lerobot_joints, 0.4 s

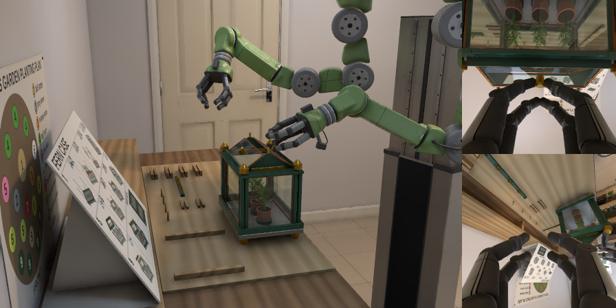R joints 40 -13 83 55 163 145 -29, 509 -356 307, 47 40 -79, -66 75 -1, 28, tips 18 -22 146, 18 22 146, -18 22 146, -18 -22 146. L joints -42 -32 35 114 -13 -65 -43, 486 -27 248, 89 -24 -38, 26 97 1, 10, tips 19 14 146, 18 -12 146, -18 -4 147, -18 8 146. Torso joints 842. Base. Camera 1164 967 550, -46 -84 -27, -88 48 -1
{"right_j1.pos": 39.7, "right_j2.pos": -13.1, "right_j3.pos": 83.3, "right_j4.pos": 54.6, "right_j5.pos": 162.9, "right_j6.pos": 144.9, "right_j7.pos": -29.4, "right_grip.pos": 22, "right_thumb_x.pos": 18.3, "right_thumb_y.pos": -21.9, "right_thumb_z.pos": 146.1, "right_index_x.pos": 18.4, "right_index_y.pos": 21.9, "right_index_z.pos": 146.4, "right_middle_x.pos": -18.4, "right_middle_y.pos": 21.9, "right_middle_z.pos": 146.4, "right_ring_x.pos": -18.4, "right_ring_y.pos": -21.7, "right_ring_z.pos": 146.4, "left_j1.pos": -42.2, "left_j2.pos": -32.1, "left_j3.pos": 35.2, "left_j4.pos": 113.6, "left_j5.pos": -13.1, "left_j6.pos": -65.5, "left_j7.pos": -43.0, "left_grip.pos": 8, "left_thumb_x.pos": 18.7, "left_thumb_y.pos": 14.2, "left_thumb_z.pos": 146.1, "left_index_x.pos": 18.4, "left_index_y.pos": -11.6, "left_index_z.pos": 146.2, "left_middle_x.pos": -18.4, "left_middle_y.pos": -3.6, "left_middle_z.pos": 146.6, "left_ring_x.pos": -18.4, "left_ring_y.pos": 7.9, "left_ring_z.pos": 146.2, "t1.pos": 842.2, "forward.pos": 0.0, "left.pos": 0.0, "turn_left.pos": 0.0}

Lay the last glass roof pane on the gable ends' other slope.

{"right_j1.pos": 32.9, "right_j2.pos": -1.4, "right_j3.pos": 72.2, "right_j4.pos": 43.2, "right_j5.pos": 154.5, "right_j6.pos": 133.3, "right_j7.pos": -37.5, "right_grip.pos": 23, "right_thumb_x.pos": 18.3, "right_thumb_y.pos": -22.7, "right_thumb_z.pos": 146.1, "right_index_x.pos": 18.4, "right_index_y.pos": 23.0, "right_index_z.pos": 146.4, "right_middle_x.pos": -18.4, "right_middle_y.pos": 23.0, "right_middle_z.pos": 146.3, "right_ring_x.pos": -18.4, "right_ring_y.pos": -22.8, "right_ring_z.pos": 146.4, "left_j1.pos": -42.2, "left_j2.pos": -32.1, "left_j3.pos": 35.2, "left_j4.pos": 113.6, "left_j5.pos": -13.1, "left_j6.pos": -65.5, "left_j7.pos": -43.0, "left_grip.pos": 13, "left_thumb_x.pos": 18.7, "left_thumb_y.pos": 17.0, "left_thumb_z.pos": 146.2, "left_index_x.pos": 18.4, "left_index_y.pos": -14.2, "left_index_z.pos": 146.4, "left_middle_x.pos": -18.4, "left_middle_y.pos": -6.4, "left_middle_z.pos": 146.8, "left_ring_x.pos": -18.4, "left_ring_y.pos": 10.7, "left_ring_z.pos": 146.3, "t1.pos": 842.2, "forward.pos": 0.2, "left.pos": -0.1, "turn_left.pos": 0.0}
